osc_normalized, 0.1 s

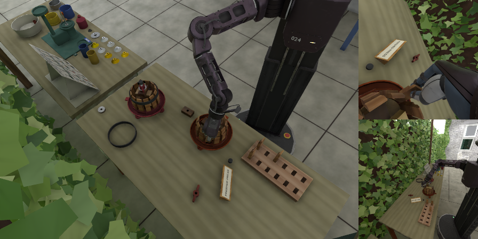R 522 -227 170, -12 -17 -98, 98 10 -14, 4, tips 11 29 104, 19 43 106, 6 46 105, -8 36 47, -18 35 43. Base. Camera 1018 -85 1082, -47 -28 -83, -42 91 -7

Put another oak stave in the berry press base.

[-0.001, -0.001, -0.015, -0.001, -0.002, -0.011, 1.00, 0.000, 0.000, 0.000, 0.000, 0.000, 0.000, 0.000, 0.000, 0.000, 0.000, 0.000, 0.000, 0.000, 0.000, 0.000, 0.000, 0.000, 0.000]
